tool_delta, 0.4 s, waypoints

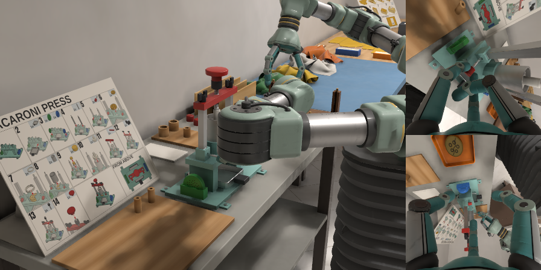R 210 391 1416, -22 90 -38, 38 -28 -88, 77, tips 0 -47 147, 40 23 146, -40 23 146. L 50 496 1138, -60 71 36, -61 -70 37, 23, tips 0 -28 102, 14 -7 150, -13 -7 151. Base. Camera 620, 0 37 93, 100 0 0

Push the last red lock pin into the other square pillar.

R500500500500500500501t500500500i500501500m500500500 L501514515500500500485t500500499i493501498m507501498 B500500500
